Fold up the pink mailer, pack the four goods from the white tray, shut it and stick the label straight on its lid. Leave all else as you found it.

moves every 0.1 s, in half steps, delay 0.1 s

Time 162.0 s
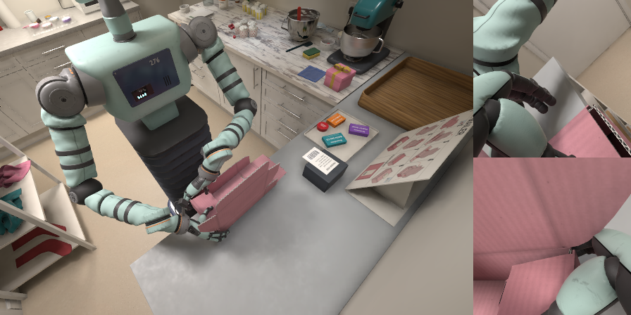C552 R468679319558551564553537423081t513493603i518589604m504589605e361650336 L451669334493600494573509568063t513498604i517423605m504422605e496642417

L503542503t500495500i500505500m500505500e498506507
L499536501t500495500i500505500m500505500e503500503
R500498503501500499500t500498500 L497528500t500495500i500505500m500505500e501498499
R497498497507500499500t502496500 L497522500t500496500i500505500m500505500
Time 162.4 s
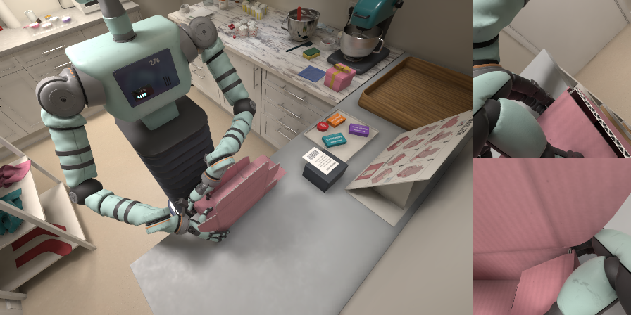C552 R468679318558551564553536423081t511494603i518589604m504589605e361650336 L452678333494600494573509567050t513492604i517431605m504429605e495643419

R495496491514498498500 L496516498t500501500i500505500m500505500
R492494485520496498500t502497500 L494514497i500505500m500505500
R490496480524496497500 L494510497i500505500m500505500
R490496482523498498500 L494508497i500505500m500505500
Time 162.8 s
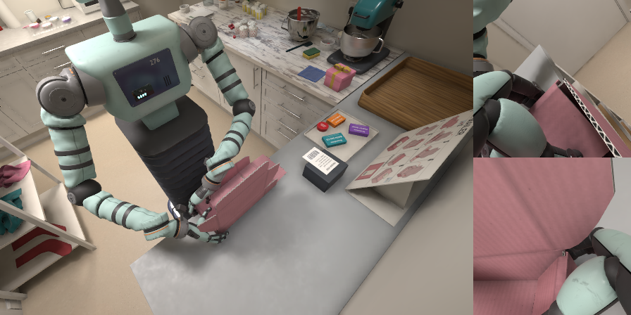C552 R467679317557543569554543428081t512490603i518589604m504589605e361649334 L451682333493600494573509567043t512491604i517437605m504435605e494644418

R492496488518498500500 L496506498t500499500i500505500m500505500
R496496496510498499500 L496504498i500505500m500505500
L494502500i500505500m500505500
L494502500i500505500m500505500
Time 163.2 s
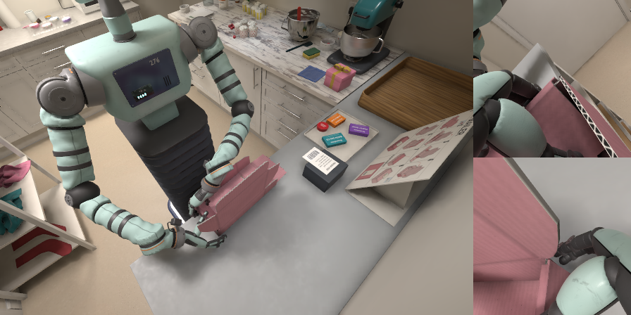C552 R466678314557533576556552436081t513489603i518589604m504589605e362647332 L450684332494600495573508567038t513492604i517443605m504441605e493644418

L496502498i500505500m500505500
L496500498503500497500i501500500m500505500
L494498497505500493500m500505500
L494498497505500493500i500498500m500503500
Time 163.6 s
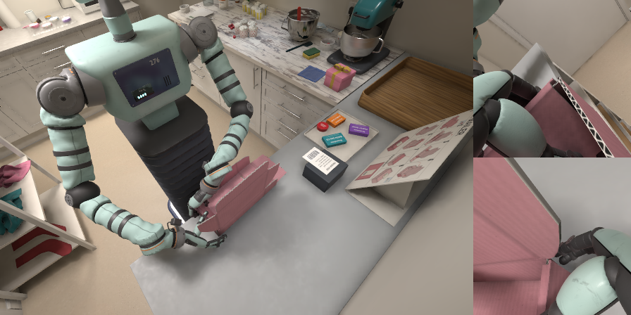C552 R466678314557533576556552436081t513489603i518589604m504589605e362647332 L449684331494600496573507567033t512492604i518447605m504447605e492644416

L496498498506500492500t501482498i499510497m500504498
L496496498512502486500t503466493i499520493m500508496
L494494500516500482500t504458486i499525488m500512493
L497494500512500486500t503468488m500511494
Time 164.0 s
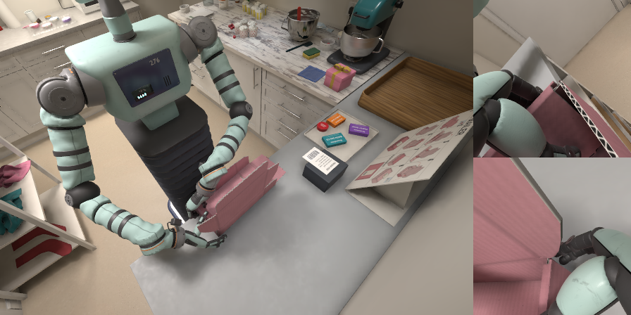C552 R466678314557533576556552436081t513489603i518589604m504589605e362647332 L448685330502600502574497567019t513482604i518452604m504451604e491641412

R498498504 L497496503t503467486i498524488m501515494
R492496512 L495496512i499523489
R488496519500502500500 L489496521t504472487i499521490m502512496
R485496522 L485496525500502500500t505470485
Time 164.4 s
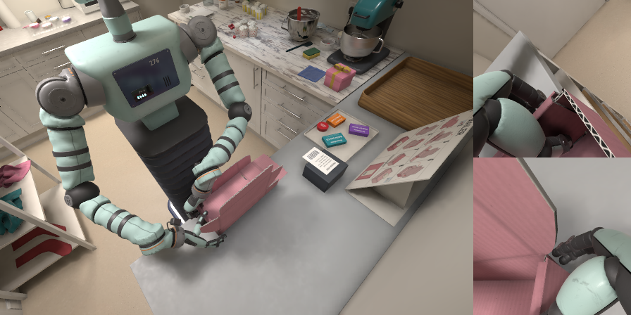C552 R465678314557533576556552436081t513489603i518589604m504589605e361647332 L448684331508599507574489567004t512475603i517459602m502458602e490639409

R485496522500502500500 L486496523
R491498514 L494498514500502500500
R497498506 L498498504
hold
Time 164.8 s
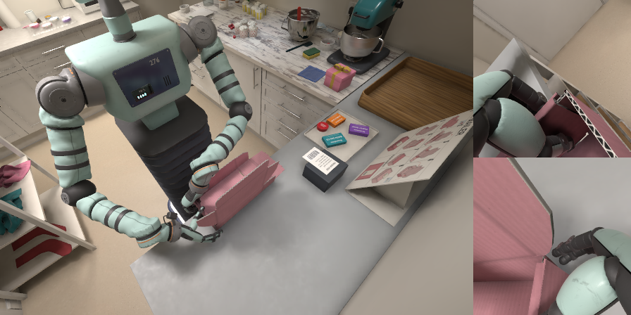C552 R462678318558533575555552435081t513489603i518589604m504589605e357648334 L445684335508599507575489566004t512476603i517460603m503459603e491641411

hold
hold
hold
R498496504 Lt504468485i499520488
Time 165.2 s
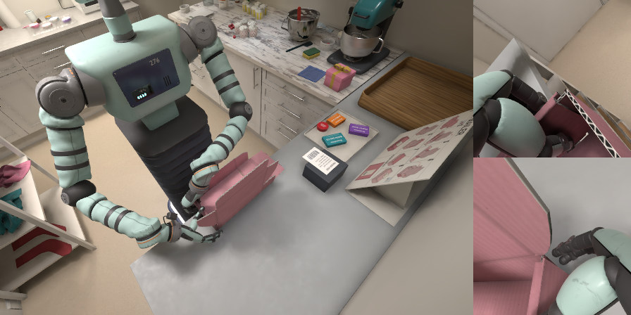C552 R462678318558532575555552435081t513489603i518589604m504589605e357648334 L445684334508599507575489566003t512475603i517460603m503459603e491641411

R497496506
hold
hold
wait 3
Lt503468484
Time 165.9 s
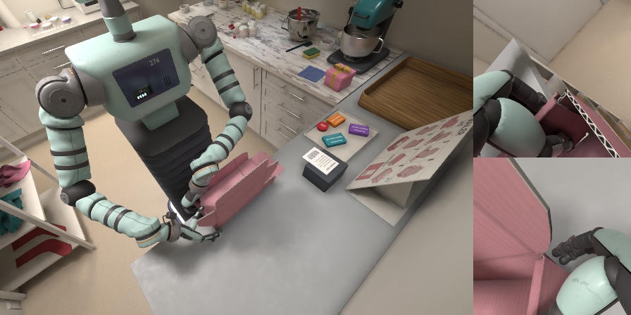C552 R462678318558532575555552435081t513489603i518589604m504589605e357648334 L445684335508599507575489566003t512476603i517460604m503459603e491641411

hold
hold
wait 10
Lt503468484m502508496
R500498503496500498500t500501501i500499501m500499501 L500498503499500501500
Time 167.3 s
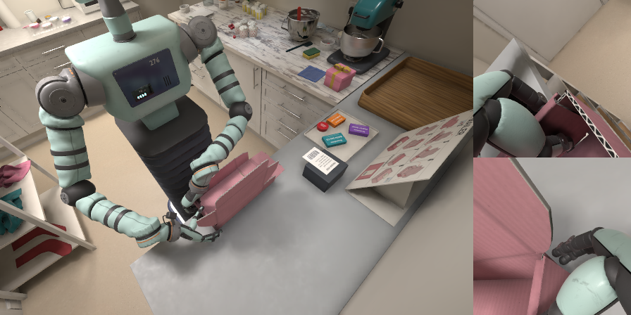C552 R462678318558532575555552435081t513489603i518589604m504589605e357648334 L445684335508599507575489566003t512476603i517460604m503459603e491641411

R500504506488500492500i500500501m500499500 L501500504496500504500
R501510510478498488500 L503502506493500507500m503509495
R501514510474498486500 L501502504490500509500
R501516510472500484500t495503501 L501502504492500510500
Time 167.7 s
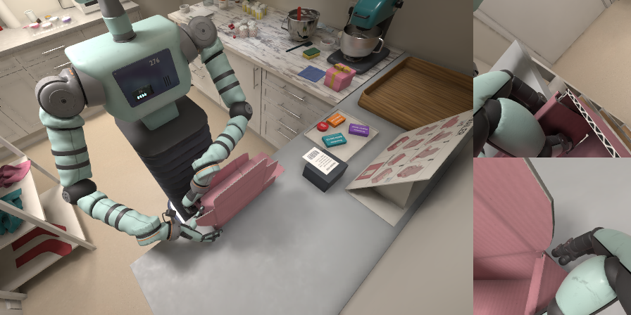C552 R462679319559536572558543431081t517488603i518588605m504588605e356650337 L445685335505600504575494566003t512476603i517460604m502459604e491642413

R501518510474498486500t491505501 L503502503495500507500
R500520508478498488500t489506502 L501502501499500501500t502475491i499514492m502507496
R500518508485500492500t484508503 Lt500493498i500504498m501502499
Rt479510505 Lt500501500i500499500m500499500
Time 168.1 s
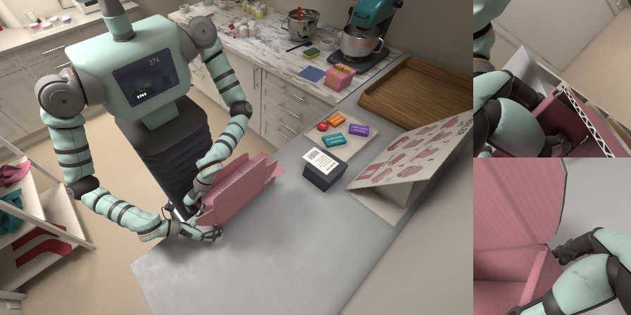C552 R462681319562541567562525426081t532484600i518587605m504588605e355653342 L445685335500600500575500566004t511476603i517460604m502459604e491643416

Rt475511505 Li500498500m500498500
Rt472512505 Lt500501499i500498500m499498500
Rt470513504 Lt500501499i500497500m499497500
Rt467514503 Lt500505500i500490501m499491501
